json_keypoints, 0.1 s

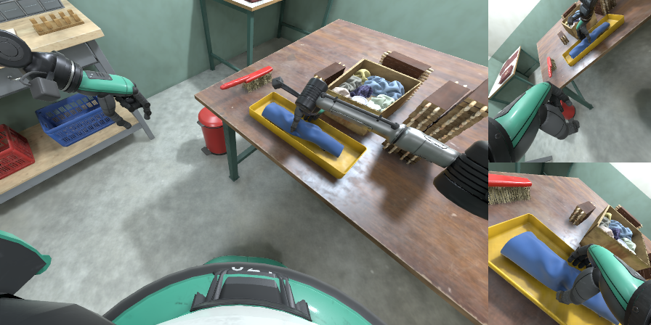R 612 -158 48, 7 9 -99, 85 -53 1, 66, tips 15 6 125, 21 87 125, 4 87 126, -13 88 122, -28 90 109. L 444 304 193, -1 0 -100, -70 72 0, 20, tips 15 -22 124, 16 -72 125, 6 -43 74, -10 -41 66, -21 -39 60. Base. Head 4 52. Camera 110 5 526, 55 4 -83, 6 -100 -1
{"right": {"points": [604.0, -168.7, 167.5, 575.7, -134.8, 48.0, 648.3, -180.8, 48.7], "thumb": [15.2, 6.2, 124.7], "index": [20.8, 87.4, 125.0], "middle": [3.7, 86.7, 125.8], "ring": [-12.6, 87.7, 121.9], "little": [-27.6, 90.4, 108.6]}, "left": {"points": [445.0, 304.2, 313.4, 429.9, 318.2, 193.4, 458.0, 289.1, 193.3], "thumb": [14.6, -22.1, 123.8], "index": [15.6, -71.7, 125.2], "middle": [6.0, -43.5, 74.1], "ring": [-9.9, -40.6, 66.0], "little": [-21.4, -39.1, 59.7]}, "base": [0.0, 0.0, 0.000], "head": [0.064, 0.903]}

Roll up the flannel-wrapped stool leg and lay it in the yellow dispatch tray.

{"right": {"points": [602.1, -167.7, 200.2, 573.8, -134.0, 80.6, 646.3, -179.8, 81.2], "thumb": [15.3, 6.0, 124.8], "index": [21.0, 88.2, 125.6], "middle": [3.7, 86.9, 125.8], "ring": [-12.5, 87.8, 121.9], "little": [-27.7, 89.7, 108.5]}, "left": {"points": [445.1, 304.2, 313.4, 430.0, 318.2, 193.5, 458.1, 289.2, 193.3], "thumb": [14.6, -22.2, 123.9], "index": [15.2, -71.2, 125.1], "middle": [5.9, -43.6, 74.1], "ring": [-9.9, -40.7, 66.2], "little": [-20.7, -39.4, 58.9]}, "base": [0.0, -0.1, 0.000]}
